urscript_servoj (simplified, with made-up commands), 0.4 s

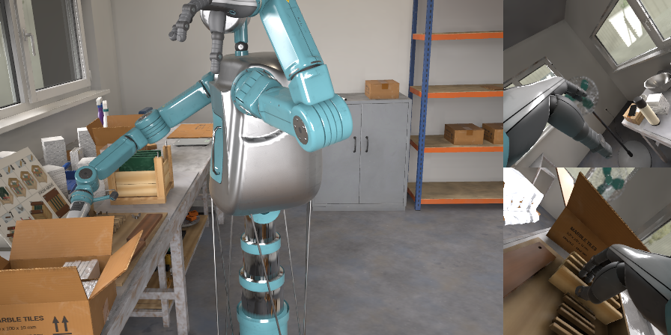R joints 63 9 -92 42 133 -33 -79, 541 21 69, 7 26 -96, 26 93 26, 17, tips 15 31 124, 24 63 126, 6 63 126. L joints -47 76 128 127 65 -115 38, 215 564 631, 40 32 -86, -57 -64 -51, 96, tips 15 12 123, 21 -106 124, 4 -106 125. Torso joints 409. Base. Camera 296 1397 666, -19 -94 -27, -98 20 -3
right: servoj([1.1062, 0.1562, -1.6000, 0.7404, 2.3262, -0.5791, -1.3862])
right: rq_move(210)
right: set_thumb([0.015, 0.031, 0.124])
right: set_index([0.024, 0.063, 0.126])
right: set_middle([0.006, 0.063, 0.126])
left: servoj([-0.8166, 1.3314, 2.2265, 2.2168, 1.1284, -2.0098, 0.6661])
left: rq_move(0)
left: set_thumb([0.015, 0.012, 0.123])
left: set_index([0.021, -0.106, 0.124])
left: set_middle([0.004, -0.106, 0.125])
set_torso([0.409])
set_base([0.000, 0.000, 0.0000])

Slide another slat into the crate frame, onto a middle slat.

right: servoj([1.0774, 0.1298, -1.5705, 0.6796, 2.3299, -0.5986, -1.4362])
right: rq_move(227)
right: set_thumb([0.015, 0.034, 0.125])
right: set_index([0.024, 0.058, 0.126])
right: set_middle([0.006, 0.059, 0.126])
